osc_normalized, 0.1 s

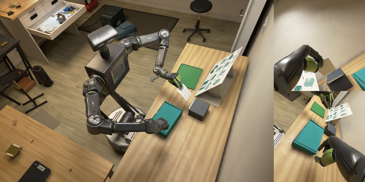R 519 -222 1020, -1 -5 -100, 21 98 -5, 11, tips 15 28 124, 15 65 125, 6 44 74, -10 40 66, -22 39 60. L 523 120 1060, 83 -26 -49, -47 13 -87, 0, tips 15 -39 124, 23 -51 125, 6 -50 125, -10 -42 56, -22 -41 51. Base. Camera 751 -705 2138, -36 49 -79, 87 47 -11

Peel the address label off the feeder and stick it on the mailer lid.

[0.003, 0.001, -0.002, 0.000, 0.000, 0.000, 0.77, 0.000, 0.000, 0.000, 0.000, 0.000, 0.000, 0.000, 0.000, 0.000, 0.000, 0.000, 0.000, 0.000, 0.000, 0.000, 0.003, 0.000, -0.002, 0.000, 0.000, 0.000, 1.00, 0.000, 0.000, 0.000, 0.000, 0.000, 0.000, 0.000, 0.000, 0.000, 0.000, 0.000, 0.000, 0.000, 0.000, 0.000, 0.000, 0.000, 0.000]
